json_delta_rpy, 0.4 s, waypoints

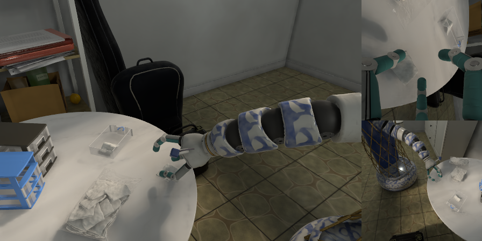R 657 -86 45, 78 -19 -60, 8 -91 40, 63, tips 0 -39 146, 34 20 146, -34 20 146. Camera 514 451 529, 16 -83 -54, -98 -19 0

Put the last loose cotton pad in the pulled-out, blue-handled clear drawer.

{"arm": {"position": {"x": -4.1, "y": 2.2, "z": -20.5}, "rotation": {"roll": -0.4, "pitch": 0.3, "yaw": 0.2}, "grip": 0.34, "thumb": {"thumb_x": 0.0, "thumb_y": 8.3, "thumb_z": 0.0}, "index": {"index_x": -6.2, "index_y": -4.2, "index_z": 0.0}, "middle": {"middle_x": 6.2, "middle_y": -4.2, "middle_z": 0.0}}}
